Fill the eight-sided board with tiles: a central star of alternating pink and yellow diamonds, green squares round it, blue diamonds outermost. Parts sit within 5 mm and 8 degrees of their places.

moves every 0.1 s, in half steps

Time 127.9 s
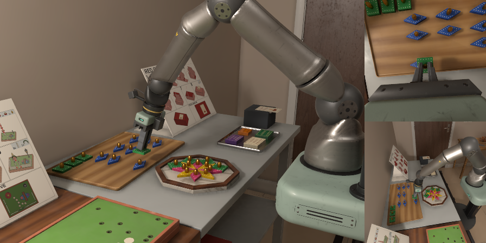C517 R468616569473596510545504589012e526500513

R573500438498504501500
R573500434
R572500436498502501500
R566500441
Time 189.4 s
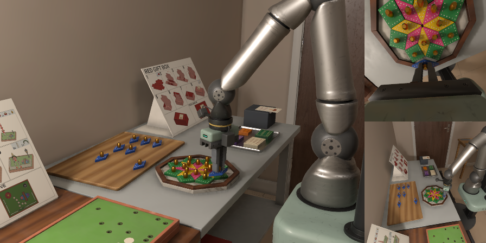C517 R526619533500600501578500563012e584493515

R503504498
R500500500
hold
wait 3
R501512502
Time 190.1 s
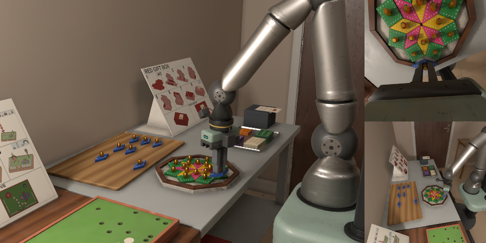C517 R526620533500600501579500562012e584493515

R501524502500498500500
R500524500
R500520500
R500516500
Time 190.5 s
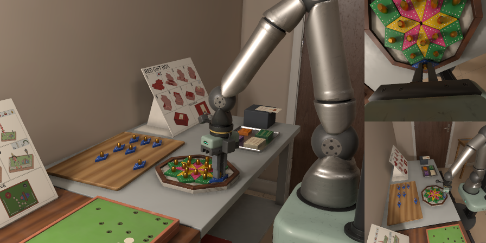C517 R527625533500600501578500562012e579494517

R500512500
R500506500
R500502500
hold
hold
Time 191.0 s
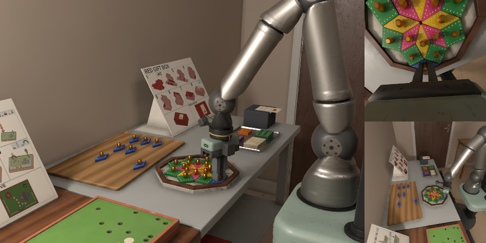C517 R527626533500600501578500562012e578495518

R500500500500500500514
hold
hold
hold
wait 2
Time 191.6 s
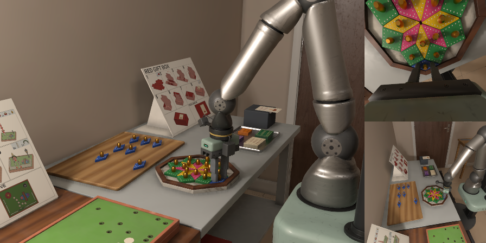C517 R527626533500600501578500562026e578495518

R500484500
R498466501
R489462506500496500500
R477468513500492500500
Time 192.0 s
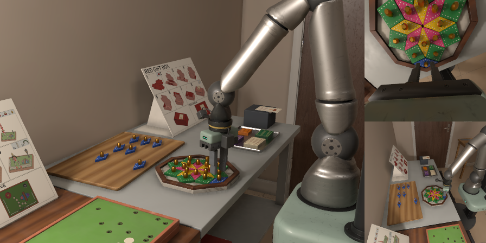C517 R525620534500600501577500564026e582493516

R454480523500488500500
R435494533499486498500
R419502543499484498500
R412500546500484500500
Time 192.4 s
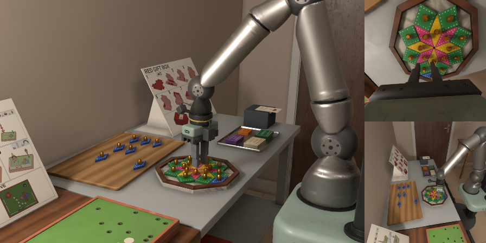C517 R510618542501600500569500572026e574496521

R409500546501484502500
R407502547500484500500
R408500548500484500500
R408500548501484502500
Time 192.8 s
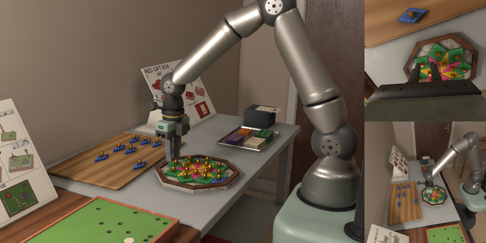C517 R490618552501600500560499580026e559503529

R407500547500484503500
R409502546498484501500
R418502544500484500500
R428502538501486502500
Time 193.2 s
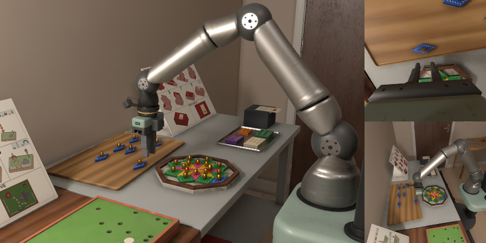C517 R473618561501600499551500586026e546513537

R447512526501488502500
R467524516501490502500
R485518507
R497506502
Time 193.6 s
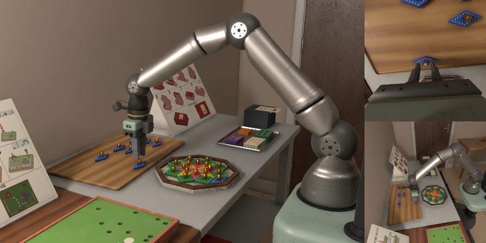C517 R464622565500600500545500589026e540519541

hold
hold
hold
R500516500
R502532499
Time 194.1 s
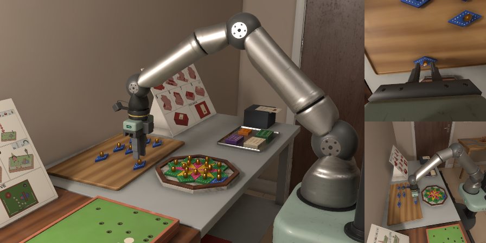C517 R465623565500600500545500589026e539520541

R502530499
R500518500
hold
R500502500
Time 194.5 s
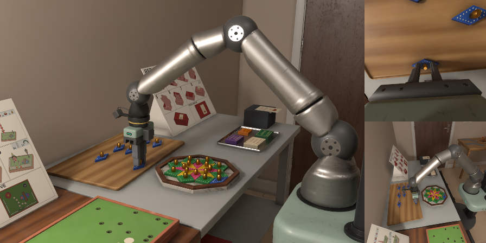C517 R465628565500600500545500589026e538521541

R500500500500500500474
R500500500
hold
hold
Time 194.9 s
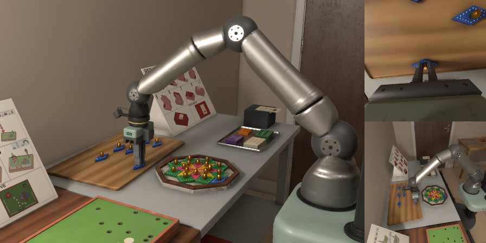C517 R465628565500600500545500589012e538521541

hold
hold
R500488500
R503476500
R513466497500496500500
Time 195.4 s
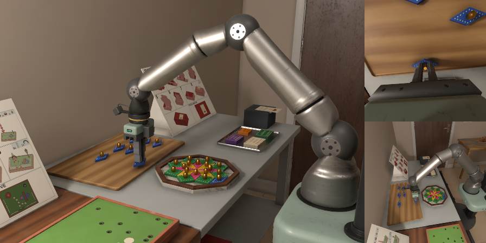C517 R465624565500600500544500590012e539520541

R526462495499494498500
R553462490499490498500e549458495
R576470484500488500500e564448491
R594482480500486500500
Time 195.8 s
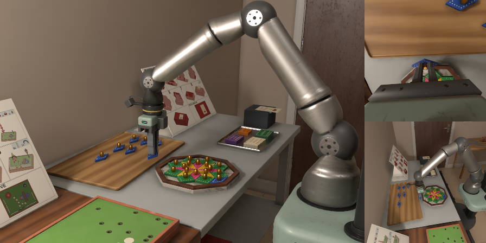C517 R476617563500600500538500592012e549511539

R600494478500486500500
R604500477500488500500
R606500476499488498500
R604500477499486498500
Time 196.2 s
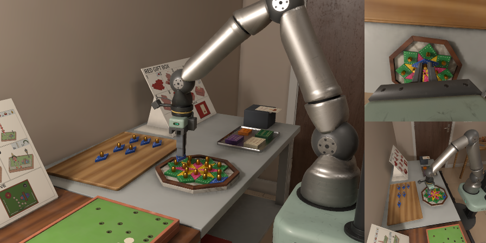C517 R498617558500600500529500596012e565501533

R605500479500486500500
R605500479500488500500
R602500479499488498500
R595500479499486498500
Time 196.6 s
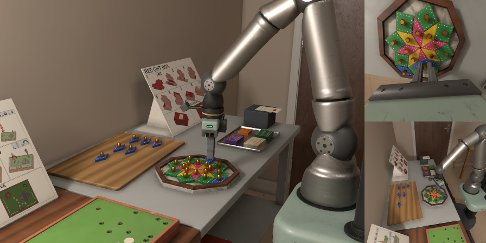C517 R524617553499600500518500598012e580495524

R585500482499486498500
R561510488502490499500
R537520492502494499500
R516516495499496498500
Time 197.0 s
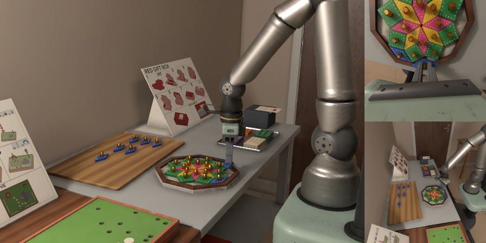C517 R535619550500600500511500599012e587493518

hold
hold
hold
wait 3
R500512503
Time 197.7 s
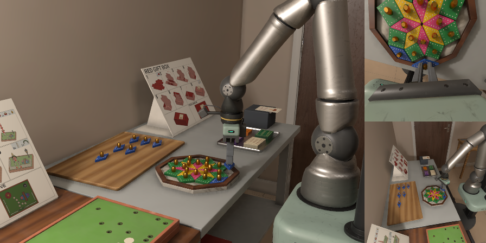C517 R536620550500600500510500599012e587493519

R500524503501500502500
R498526501
R500520500
R500516500
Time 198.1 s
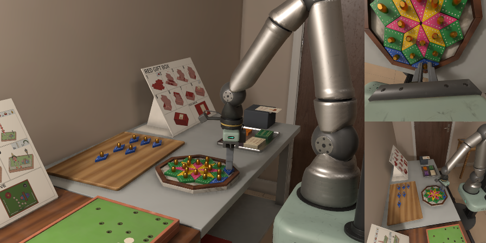C517 R536625550500600500510500599012e583494522

R500512500
R500508500
hold
hold
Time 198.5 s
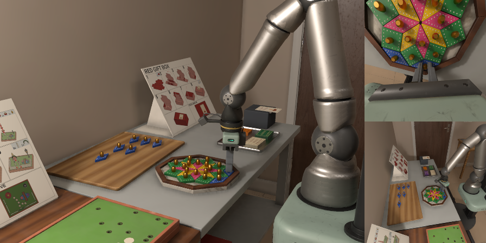C517 R536626550499600500510500599012e582494524

R500502500500500500514
hold
hold
hold
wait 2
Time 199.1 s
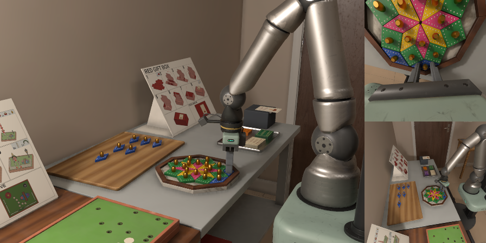C517 R536627550499600500510500599026e582494524

R500482500
R498466501
R493460508500502500500
R483466521500504500500
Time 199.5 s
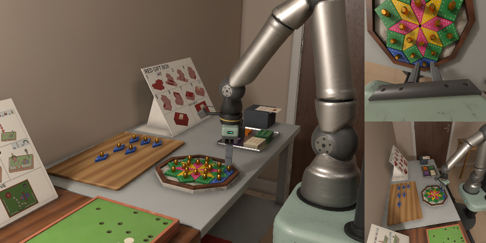C517 R535620552499600500511500599026e585493520

R467480539499506498500
R450494554499508498500
R440502567500508500500
R437502572501508502500
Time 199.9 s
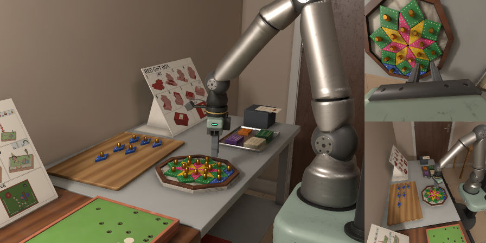C517 R524618564500600500517500599026e579495527

R432502576500508500500
R432500576500510500500
R435500576500510500500
R435500576501508502500
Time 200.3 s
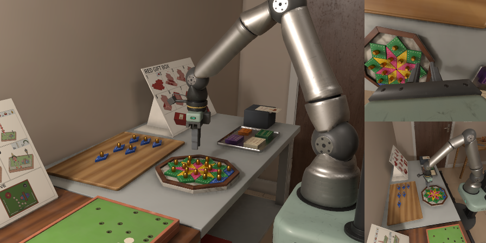C517 R509618581500600499524501597026e568502540

R432500576501508502500
R432500576500508500500
R432500576500508500500
R434500574501508502500
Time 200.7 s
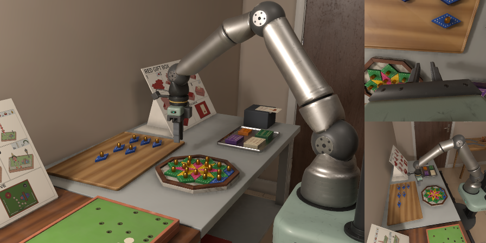C517 R494618597500600499530501595026e558512551

R434500574503510500500
R434502574503510500500
R437502569501508502500
R447502562500508500500
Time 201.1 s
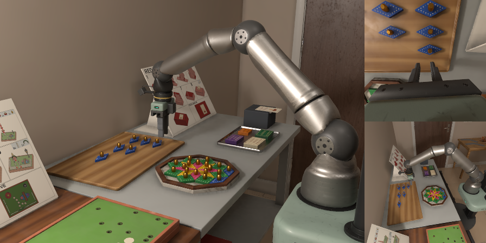C517 R482618611500600500536500593026e547525560

R460512543500506500500
R475524527501504502500
R490516513501504502500
R497506502
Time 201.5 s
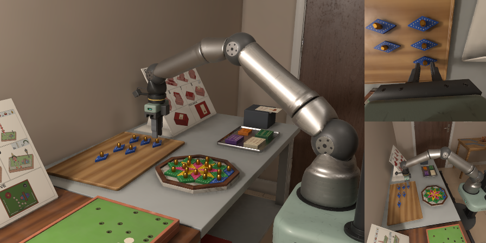C517 R476622618500600500540500592026e542534564

hold
R500500500
hold
hold
R500516500
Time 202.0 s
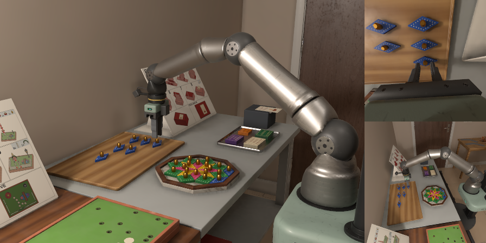C517 R476622618500600500540500592026e542534564

R500532500
R500532500
R502520499
R500508500
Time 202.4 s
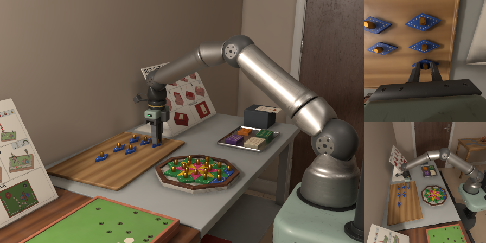C517 R476628618500600500540500592026e541536565

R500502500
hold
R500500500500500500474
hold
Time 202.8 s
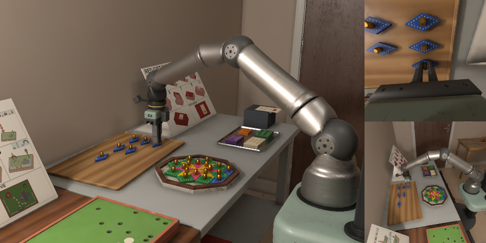C517 R476628618500600500540500592012e541536565

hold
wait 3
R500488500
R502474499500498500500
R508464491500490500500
